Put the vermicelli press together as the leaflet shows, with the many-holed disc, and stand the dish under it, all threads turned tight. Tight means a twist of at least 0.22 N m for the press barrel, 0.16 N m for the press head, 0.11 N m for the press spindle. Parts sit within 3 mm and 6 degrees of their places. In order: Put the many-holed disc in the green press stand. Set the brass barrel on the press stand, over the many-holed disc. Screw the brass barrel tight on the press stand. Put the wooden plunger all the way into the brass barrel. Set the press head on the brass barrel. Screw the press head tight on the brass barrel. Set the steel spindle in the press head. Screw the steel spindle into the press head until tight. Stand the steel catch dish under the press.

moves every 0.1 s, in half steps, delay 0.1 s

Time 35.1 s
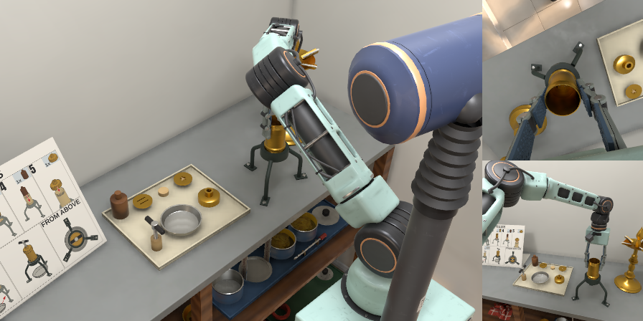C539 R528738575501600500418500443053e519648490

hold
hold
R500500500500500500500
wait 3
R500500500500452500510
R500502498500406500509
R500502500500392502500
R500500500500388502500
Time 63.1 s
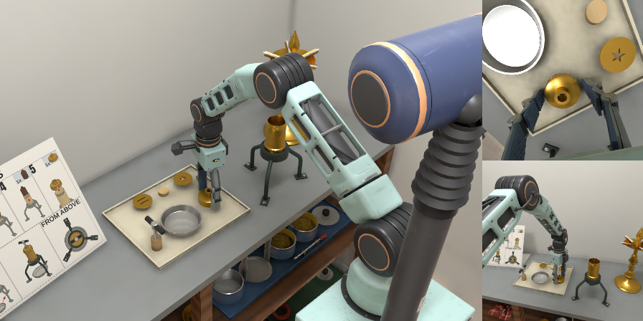C539 R483780554500600500456500590074e522654498

hold
hold
hold
hold
hold
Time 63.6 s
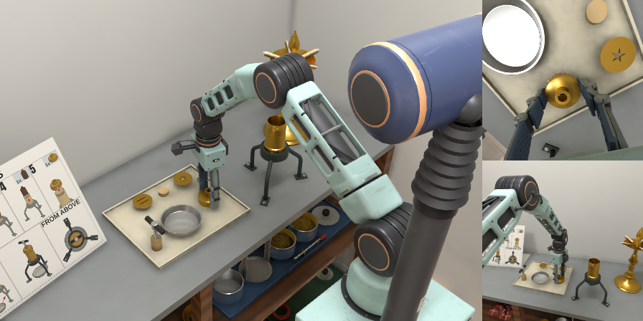C539 R483780554500600500456500590060e522654498

hold
R500472500
R502442502500498500500
R513416508500492500500
R524410515500486500500
R531404520500482500500
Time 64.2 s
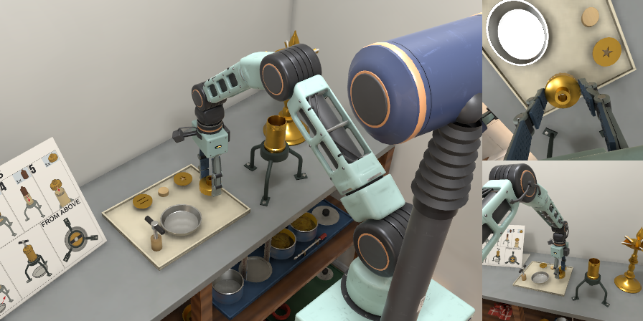C539 R485767555500600500452500588060e525648495

R535404520498480500500
R535406522498478500500
R537406524500478500500
R541410525500476500500
R548416526500472498500
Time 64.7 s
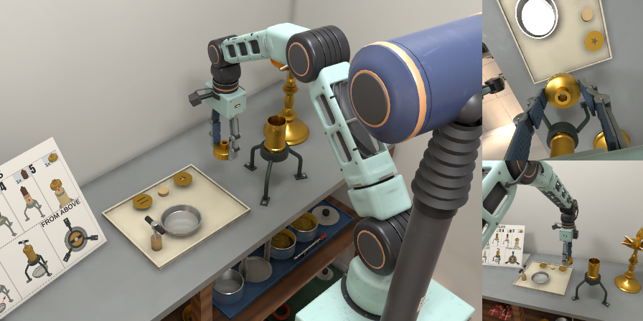C539 R495741561499600500435499576060e537636492

R556420529500468498500
R560424531500466500500
R562436530500466500500
R564448530500466500500
R564468528500466500500e529496504
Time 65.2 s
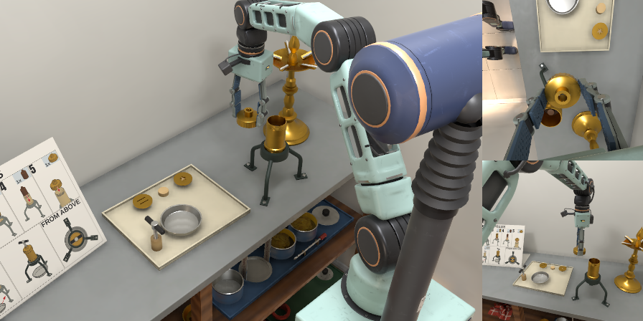C539 R511721569500600500415500553060e547630492

R564488526500464500500e525500507
R559508523500466500500
R555518519500472500500
R536528514500482500500
R519530508500490500500
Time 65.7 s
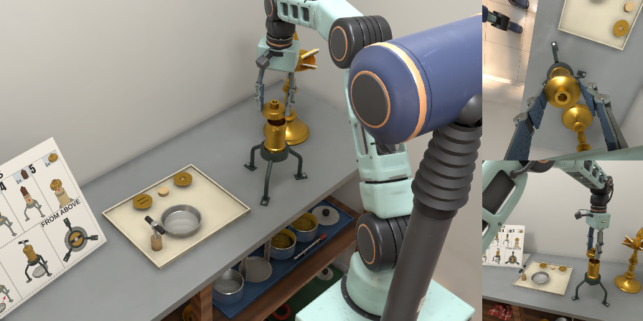C539 R527721575500600500403500526060e555630494

R506520503
R502506500502498498500
hold
R500498498500500500500
hold
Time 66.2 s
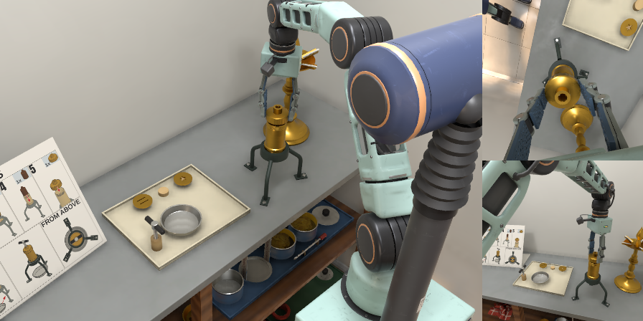C539 R528725576500600500403500522060e556631495

R500502500
R498504500
R498508500
R500510500
R500510500
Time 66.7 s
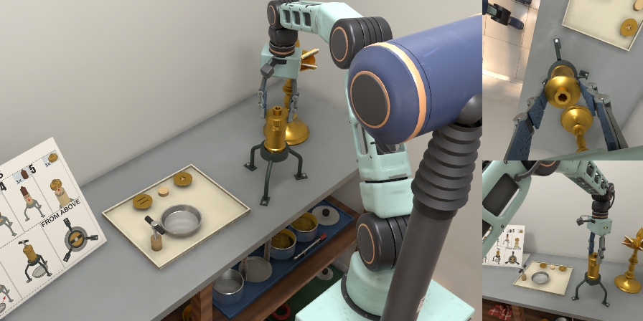C539 R528727576500600500403500522060e556632495

R500510500
R500510498
R500510498
R500510500
R500512500
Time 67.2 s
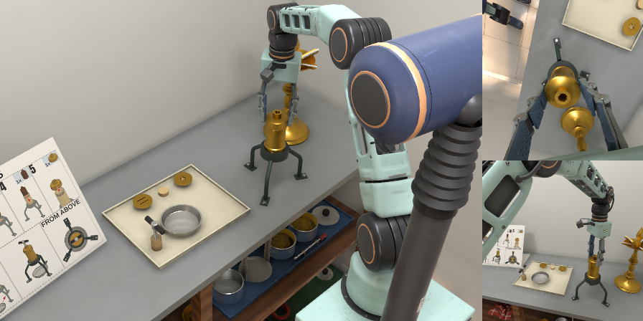C539 R528729575500600500403500522060e556632496

R500498500
hold
hold
hold
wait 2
R500500500500546500500
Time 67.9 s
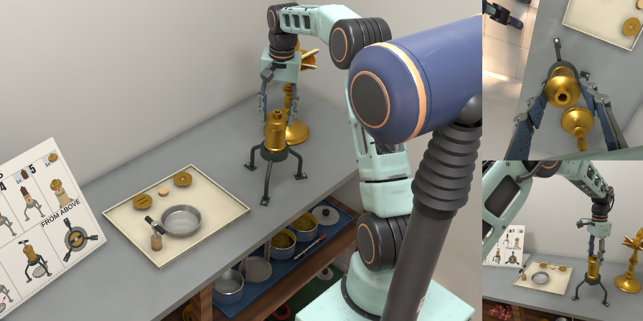C539 R528729576500600500403500522060e556632496

R500500500500592500500
R500500500500608500500
R500500500500612500500
R500500500500612500500
R500500500500610500500
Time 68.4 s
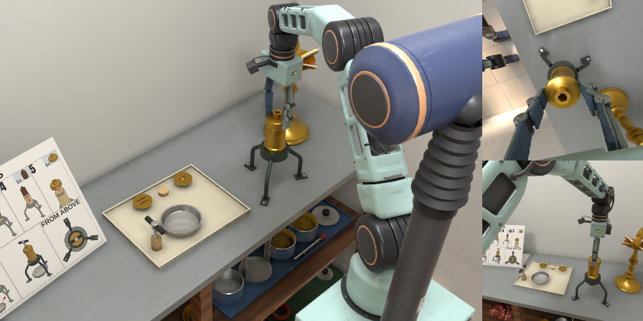C539 R528729576500600500445500583060e552632495

R500500500500610498500
R500500500500612498500
R500500500500610498500
R500500498500610500500
R500500498500610500500e469506494
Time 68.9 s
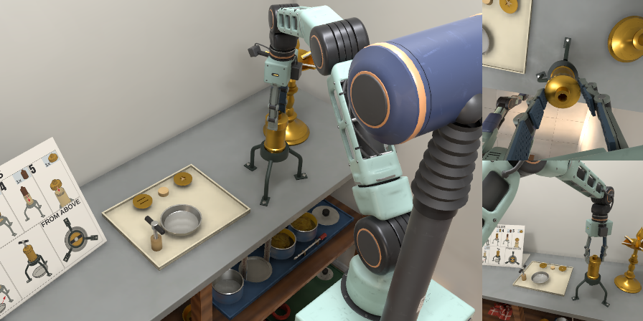C539 R528729576500600500544500590060e546633493

R500500498498612500500
R500500498498610500500
R500500498498612500500
R500500498498610500500
R500500498498612500500
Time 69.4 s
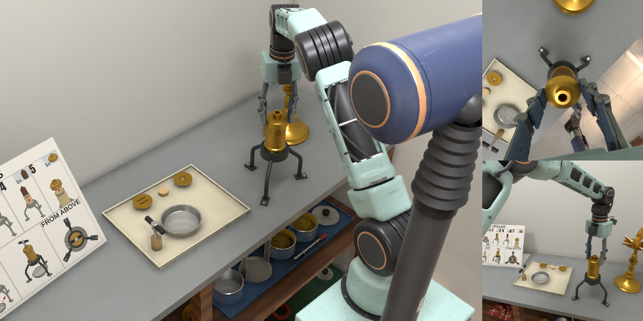C539 R528729576500600500600500507060e538634491

R498500498500610500500
R498500498500610498500
R498500498498612498500
R498500498498608500500e469518498
R498500498498608498500
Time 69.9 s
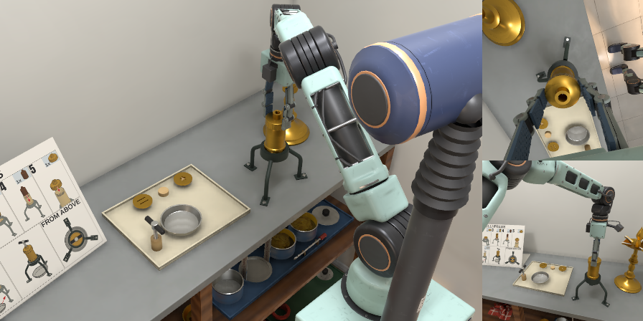C539 R528729576500600500555500416060e532637490

R498500498498610498500
R498500500498612498500
R498500500498610500500
R498500500498610500500
R498500500498604500500
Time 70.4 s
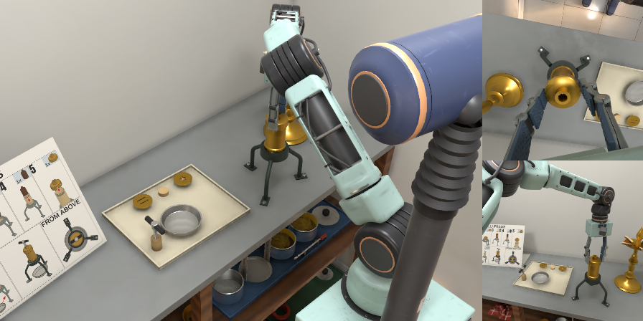C539 R528729575500600501456501410060e525641489

R498500500498562500500
hold
R498500500498504502500
hold
hold
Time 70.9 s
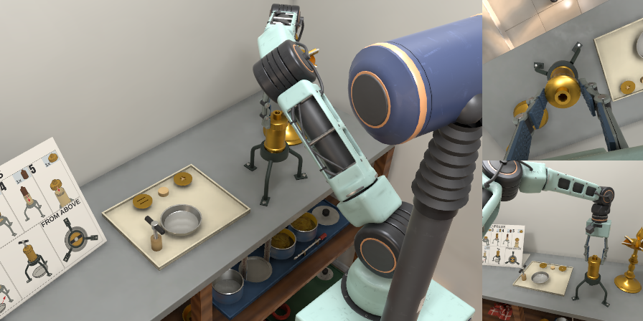C539 R528729575501600500418501443060e522644489

R498502500498452502510
R498502500500406502509e519486504
R500500500500388502500
R502498500500386502500
R502500500500390502500
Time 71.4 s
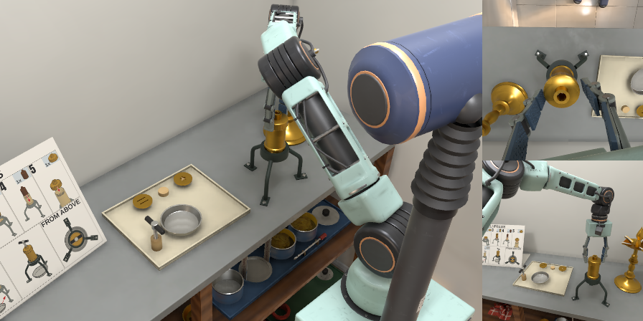C539 R528730575500600500460500408070e525641489

R502500500500390500500
R500500500500390500500
R500498500500390500500e521490503
R502500500500390502500
R500500500500388502500
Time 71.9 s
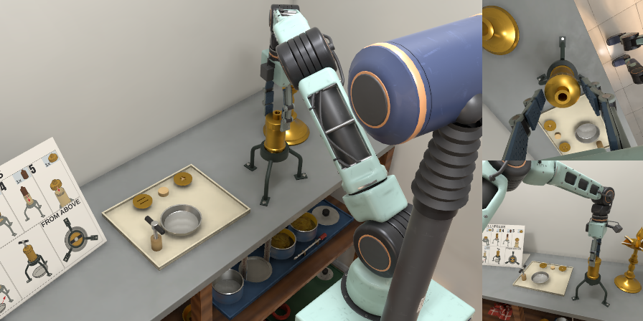C539 R528729575500600500560500420070e532637490

R500500500500392500500
R500500500500390500500
R500500500500388502500
R502500500500390502500
R500500500502390500500
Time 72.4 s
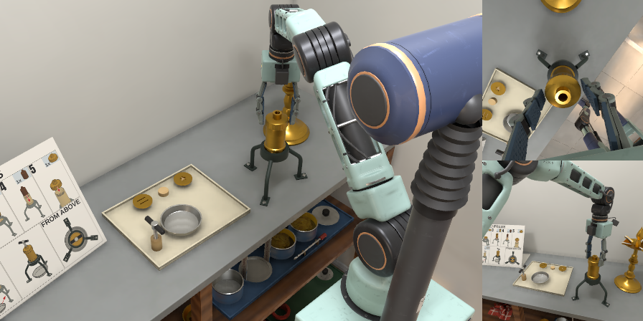C539 R528730575500600500599500512070e539634492

R498498500502390500500
R500500500500390500500e517496506
R502500500500390500500
R500500500500392500500
R500498500500390502500
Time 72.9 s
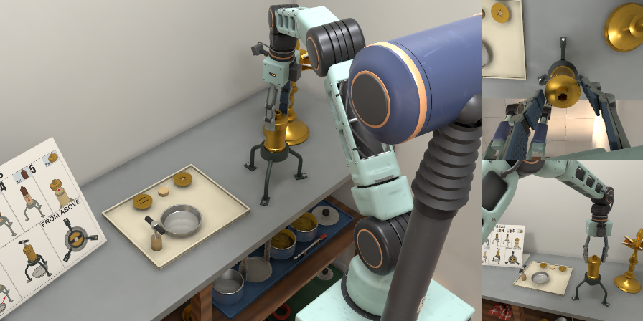C539 R528730575500600500540500592070e545633493

R500500500500390502500
R500500500500388500500
R500500500500390500500
R500500500500398500479
R500500500500440500500
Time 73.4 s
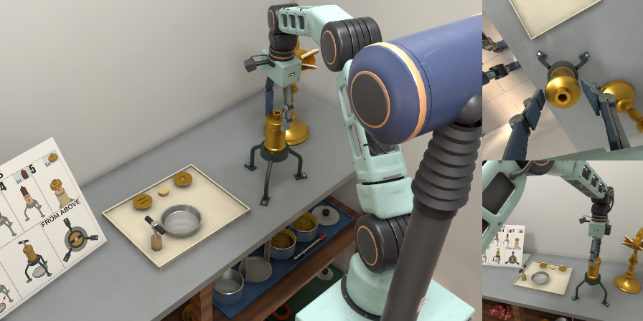C539 R528729575500600500440500580070e552632495

R500500500500492500500
R500500500500548500500
R500500500500590500500
R500500500500608500500
R500502500500610500500
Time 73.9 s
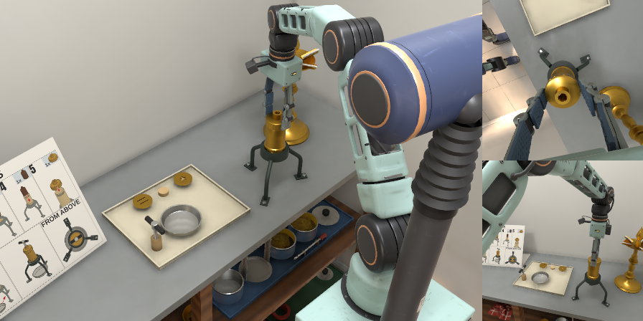C539 R528729576500600500448500585060e552632495

R500502500500608500500e469504492
R500502500500610498500
R500502500500610498500
R500502498498608498500
R500502498498608500500
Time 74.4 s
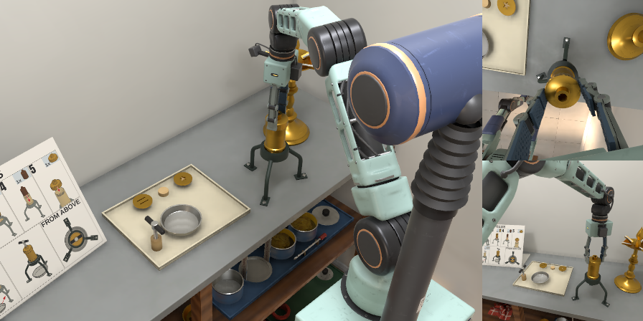C539 R528729576500600500548500588060e545633493

R500502498498608500500
R500502498498610500500
R500502498498610500500
R500502498498610500500
R500502498498608500500
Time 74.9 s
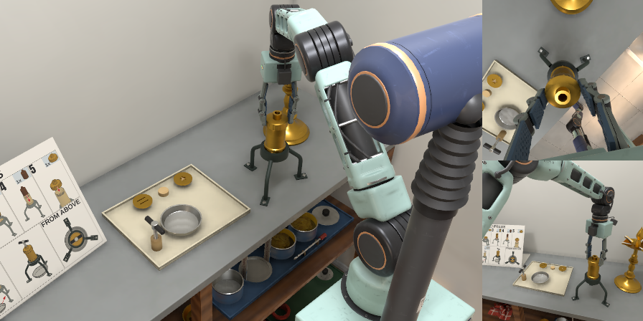C539 R528730576500600500600500504060e538634491

R498502498500610500500
R498502498500608498500e469514494
R498502498498610500500
R498502498498610500500
R498502498498610498500
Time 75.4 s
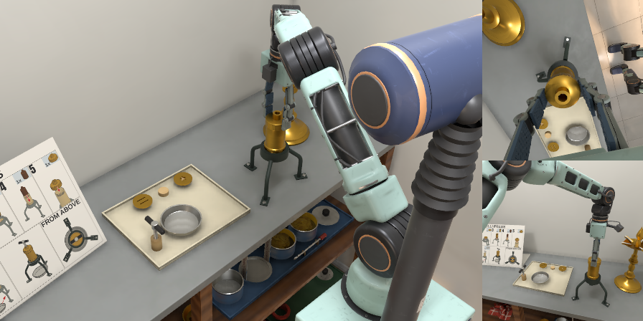C539 R528730576500600500555500416060e532637490

R498502498498610498500
R498502500498610498500e469522498
R498502500498610498500
R498502500498610498500
R498502500498602500500
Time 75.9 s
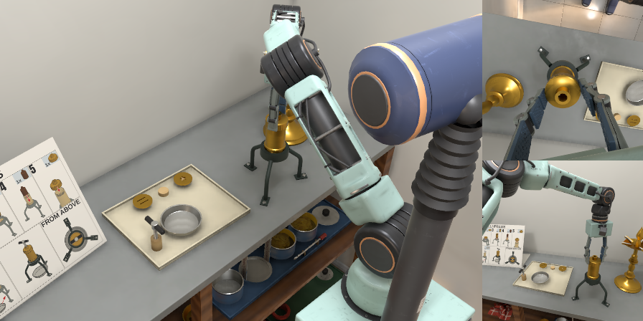C539 R528730575500600501455501411060e524642489

R498502500498562502500
R498502500498522502500
hold
hold
R498502500498452502510
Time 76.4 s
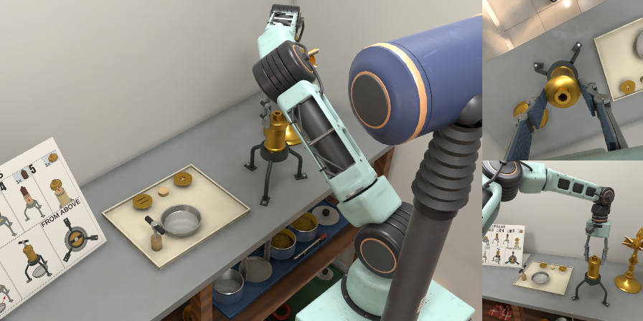C539 R528730575500600501418501443060e521644489

R498502500498406502509
R500502500500388502500
R502498500500390502500e520484501
R502498500500390500500
R500500502500388500500
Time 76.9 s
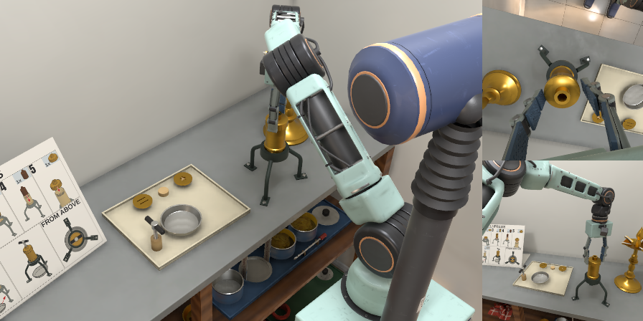C539 R528730575500600500480500402069e526641489

R500500500500390502500
R500498500500390502500
R500500500500390500500
R500500500502388500500
R500500500500390502500
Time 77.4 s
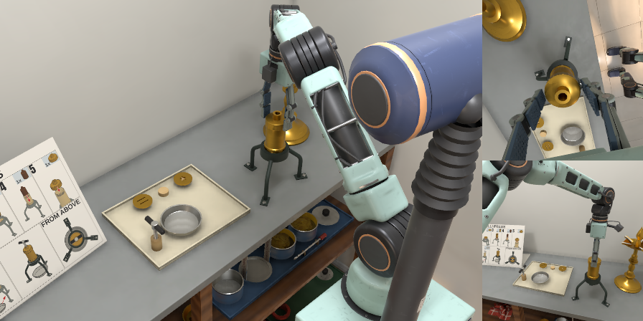C539 R528730575500600500575499434069e533637491

R502498500500390502500
R500500502500392500500
R500500498500390500500e519494504
R500500498500390502500
R502500500500388502500
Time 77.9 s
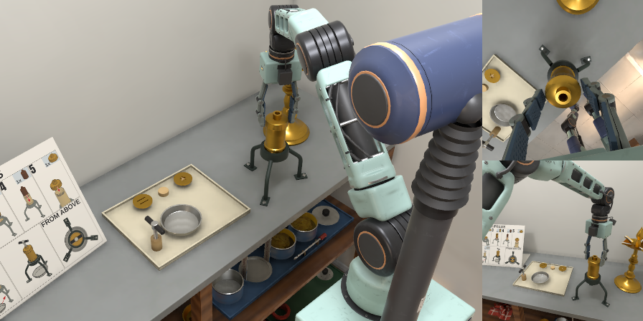C539 R528730575500600500595500532069e540634492

R500500502500390500500
R498500500500390500500
R500500500500390500500
R502500500500390502500
R500500500500388502500
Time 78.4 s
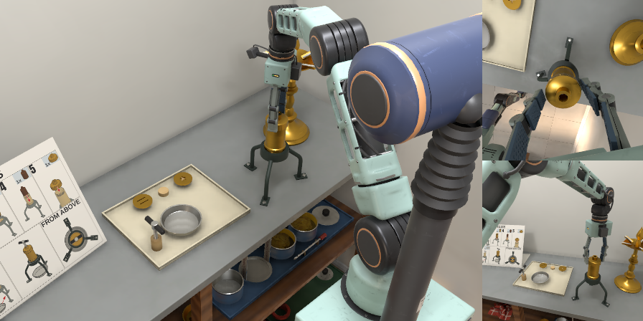C539 R528730575500600500520500598069e547633494

R500500500502388500500
R500498500502388500500
R500498500500398500479e517500504
R500500500500440500500
R500502500500494500500
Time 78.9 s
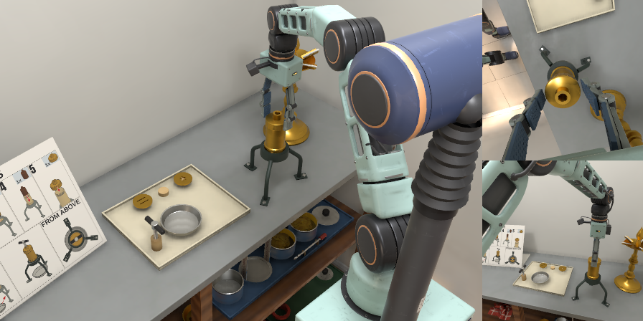C539 R528730576500600500426500567069e553632495

R500500500500548500500
R500500500500590500500
R500500500500608500500
R500500500500612500500
R500500500500610500500
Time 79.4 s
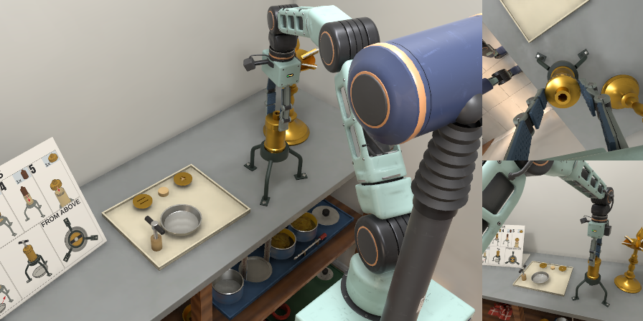C539 R528730576500600500466500594060e550632494

R500500500500610500500
R500500500500610500500
R500500498500610500500
R500500498498608498500e469508494
R500500498498608498500
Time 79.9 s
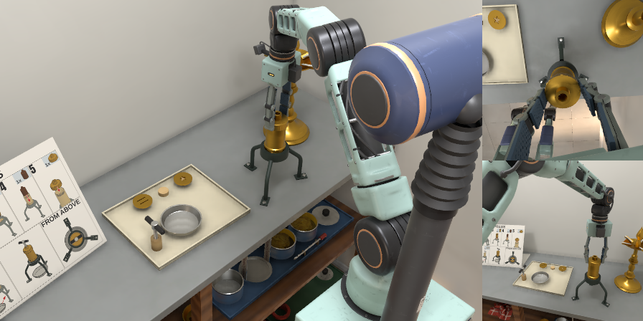C539 R528730576500600501565500576060e544633493

R500500498498610500500
R500500498500608500500
R500502498500608500500
R500502498498608500500
R498502498498610500500
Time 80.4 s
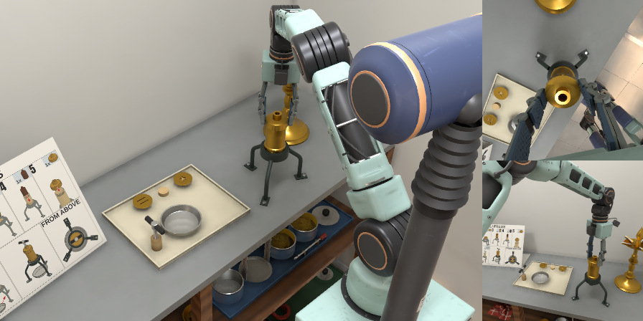C539 R528730576500600500599500484060e537635491

R498502498498610498500
R498502498500612498500e467516494
R498502498498610498500
R498502498498608498500
R498502498498610498500
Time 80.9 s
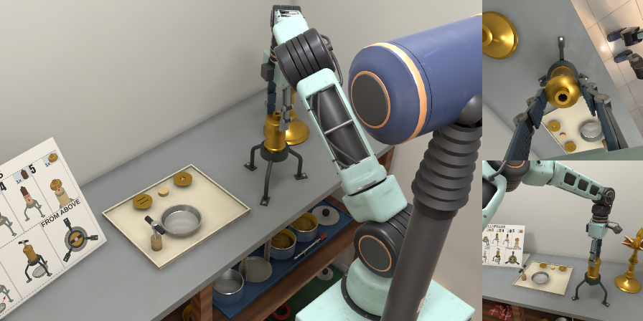C539 R528730576500600500536501407060e530638490

R498502498498610498500
R498502500498610500500
R498502500498610500500e474524501
R498502500498602500500
R498502500498562500500
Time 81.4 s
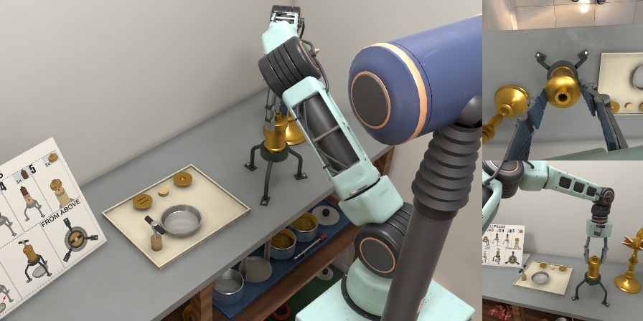C539 R528730575500600501437501422060e523643489

R498502500498520502500
hold
R498500500498500502500
hold
R498500500498492502510
R498502500498452502509
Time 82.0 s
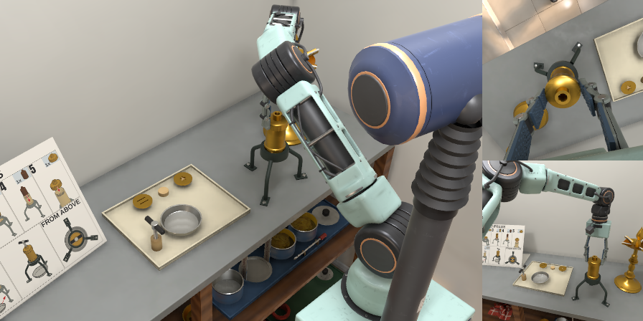C539 R528730575501600500418501443060e521644489

R500500500500412502500
R504500501500392502500
R502498500500390502500
R500500500500390500500e518486502
R500500500500388500500
